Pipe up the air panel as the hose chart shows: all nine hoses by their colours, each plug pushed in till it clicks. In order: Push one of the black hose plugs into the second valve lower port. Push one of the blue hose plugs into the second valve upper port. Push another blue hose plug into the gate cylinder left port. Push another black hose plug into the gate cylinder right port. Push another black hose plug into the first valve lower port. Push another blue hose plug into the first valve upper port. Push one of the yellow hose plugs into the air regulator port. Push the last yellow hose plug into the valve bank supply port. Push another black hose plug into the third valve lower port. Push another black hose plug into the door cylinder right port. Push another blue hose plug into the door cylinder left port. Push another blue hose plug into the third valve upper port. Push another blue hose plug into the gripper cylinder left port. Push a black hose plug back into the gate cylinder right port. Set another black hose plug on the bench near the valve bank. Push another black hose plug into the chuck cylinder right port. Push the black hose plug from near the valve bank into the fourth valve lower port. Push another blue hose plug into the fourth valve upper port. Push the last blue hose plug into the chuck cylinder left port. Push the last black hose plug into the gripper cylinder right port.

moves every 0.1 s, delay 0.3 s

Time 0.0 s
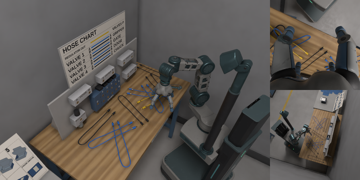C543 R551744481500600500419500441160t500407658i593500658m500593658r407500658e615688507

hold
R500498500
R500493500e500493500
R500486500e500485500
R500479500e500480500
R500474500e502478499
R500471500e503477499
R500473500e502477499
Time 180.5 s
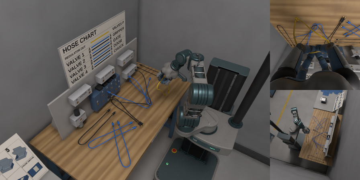C543 R549710497467588533406473478002t500490657i514500657m500511657r489500657e577656408

hold
hold
hold
hold
hold
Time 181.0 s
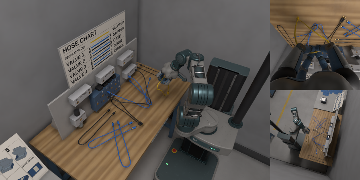C543 R549710497467588533406473478002t500490657i514500657m500511657r489500657e577656408

hold
hold
hold
hold
hold
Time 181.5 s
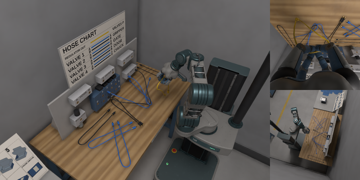C543 R549710497467588533406473478002t500490657i514500657m500511657r489500657e577656408

hold
hold
hold
hold
hold
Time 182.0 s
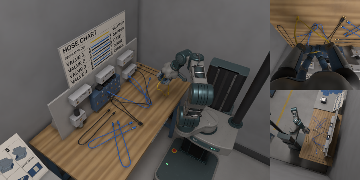C543 R549710497467588533406473478002t500490657i514500657m500511657r489500657e577656408

hold
R500501499
R498508494499499499500
R496516488498498497500
R493526479496498495500
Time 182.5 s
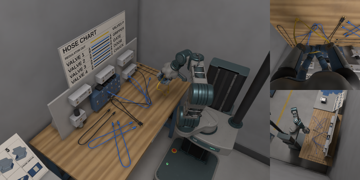C543 R549710497467588533406473478002t500490657i514500657m500511657r489500657e577656408

R490535472495497493500
R490540469494496492500
R490541469494496492500
R490540469494497492500
R489540468494497492500e515489516
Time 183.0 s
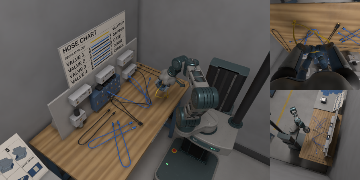C543 R545724487473593525405479475002t500490657i514500657m500511657r489500657e585658403

R489540469494497493500e504486520
R488541469494497493500
R487541469495497493500
R485540470496498494500
R485540470496498495500e475503518
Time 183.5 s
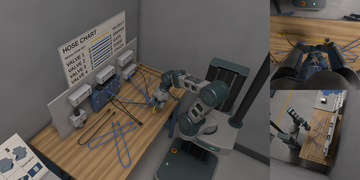C543 R539748468486598511405490471002t500490657i514500657m500511657r489500657e591653412

R485540470495498495500e469507517
R486539471495499495500e467510515
R485536475496499496500e467510513
R490530481498499497500
R494522489499499499500r509500495
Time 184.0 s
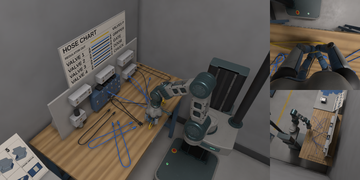C543 R532770452498600503405499468002t500490657i514500657m500511657r489500657e576655422

R497513495t500500498i496500497m500497497r503500497
R499507497t500490501i507500500m500509500r492500500
R499504498t500485501i514500501m500517501r484500501
R499500499t500484501i514500502m500516501r484500501
R500493501m500511501
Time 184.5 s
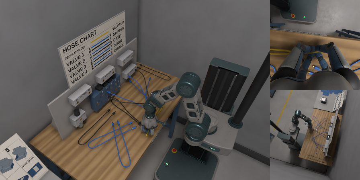C543 R528780446500600500406501467003t500489656i514500656m500511656r488500657e567658426

R500486501
R500472500
R500461500
R501463500
R500473500
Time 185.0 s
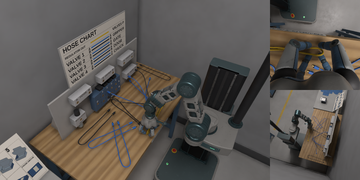C543 R528775446500600501406500467038t500472657i528500658m500528658r471500657e571656423

R499486500
hold
hold
hold
R500496500
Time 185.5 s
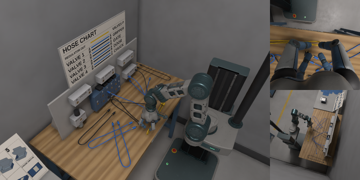C543 R528762446500600501406500467038t500471657i528500658m500528658r471500657e579654419

R500490500
R500485500
R500483501
R500485501
R500489500
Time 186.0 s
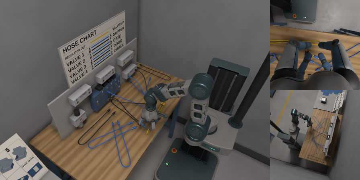C543 R528760446500600500406500467038t500471657i528500658m500528658r471500657e581653418

R500494500
R500498500
hold
hold
hold
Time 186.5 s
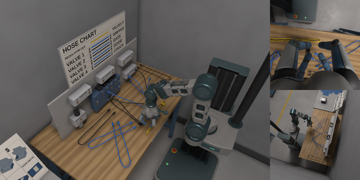C543 R528754446500600500406500467038t500471657i528500658m500528658r471500657e584653417

R499500502499501498500
R498500506498502495500
R497500511496502491500
R496499514495503488500
R496500516494504486500e464510521
R495500517492504484500e459516525
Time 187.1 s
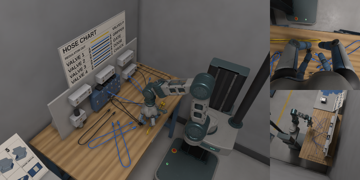C543 R528754448507600497405506469038t500471657i528500658m500528658r471500657e578654420

R495500517490505482500e456520530
R493500518489506481500e455524533
R493501516489507482500e458527533
R494501513488507483500e463531532
R494501511488506484500e466531530
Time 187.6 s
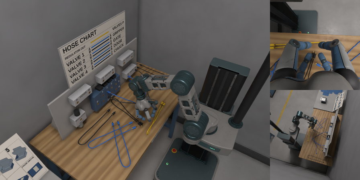C543 R526753458539589478409533475038t500471657i528500658m500528658r471500657e557662435

R494501509489506486500e471529527
R495500507490506488500e478529522
R496500504492505491500
R498501503494503494500
R498500501496502497500
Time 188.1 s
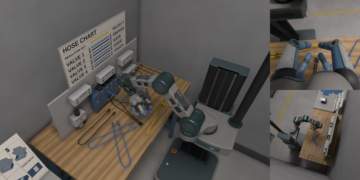C543 R523753462555572458417550476038t500471657i528500658m500528658r471500657e540678450

hold
hold
R501500500
hold
R500502501
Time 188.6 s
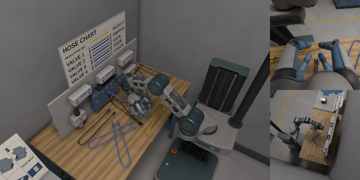C543 R522752462558566451419553476038t500471657i528500658m500528658r471500657e537682453

R497508502
R493517504
R489528507
R487535509
R489530508
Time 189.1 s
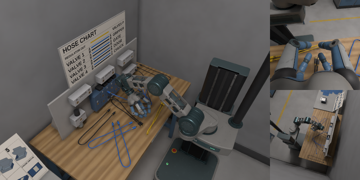C543 R520758464558566451419553476038t500471657i528500658m500528658r471500657e535685454

R493520505
R497509502
hold
R500500500
hold
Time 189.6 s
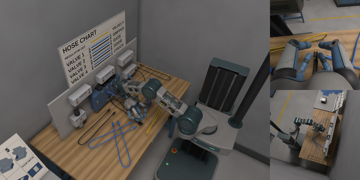C543 R516769466558565451419553476038t500471657i528500658m500528658r471500657e529696458

R501502501
R504508504500504500500
R507514506500508500500
R507517505500507500500
R504516502500504500500
R500511499
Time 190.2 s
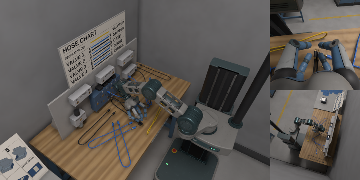C543 R518772468555566448418553480038t500471657i528500658m500528658r471500657e530699459

R497505498
R494503495
R493502492m500505501
R492502491m500508502
R494501493m500511504
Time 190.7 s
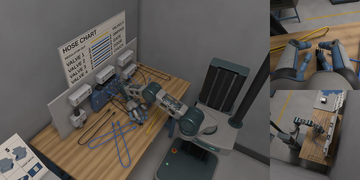C543 R518777468553566446417553483033t500471657i528500658m500524656r471500657e530704459

R499499498m500512505
R503495502m500514505
R504491503m500514505
R503488502
R502492501
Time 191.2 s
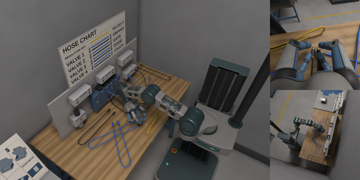C543 R516776466553566446417553483035t500471657i528500658m500526656r471500657e529704458

Rm500497499
Rm500494498
Rm500493498
R500500501
R499500507
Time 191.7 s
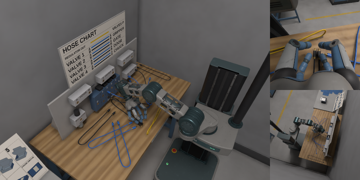C543 R517773466553566446417553483042t500471657i528500658m500533659r471500657e530701458

R498501514
R498503517
R498506516
R499509509
R500510504
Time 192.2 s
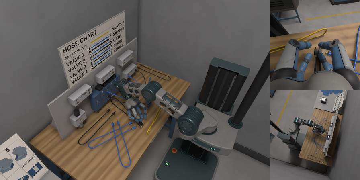C543 R516773470553566446417553483038t500471657i528500658m500529658r471500657e529702463

R502507501
R503504502
R506501505
R508500507
R508500507
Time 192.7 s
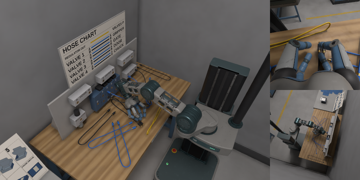C543 R516777474553565446417553483038t500471657i528500658m500528658r471500657e529704465

R506498505m500501500
R503492502
R501488497t500495500i505500500m500506500r495500500
R502489490m500505500
R504493485t500501500i498500499m500498499r501500499
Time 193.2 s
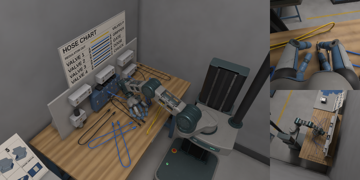C543 R520776477553566446417553483038t500471657i528500658m500528658r471500657e530701467

R505495485t500507498i489500497m500489497r510500497
R504497489t500504500i497500500m500496500r504500500
R502499494500500499500t500506498i490500496m500490496r510500497
Rt500512495i481500491m500481491r519500492
Rt500498501i504500501m500503501r497500501
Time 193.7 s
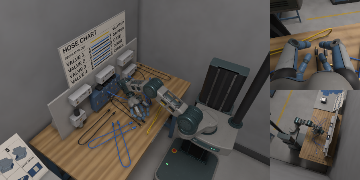C543 R521772471553566446417553483035t500472656i526500656m500526656r473500656e533697462

Ri510500504r491500504
hold
hold
Rt500498500i504500500m500504501r496500500
Ri502500500r498500500
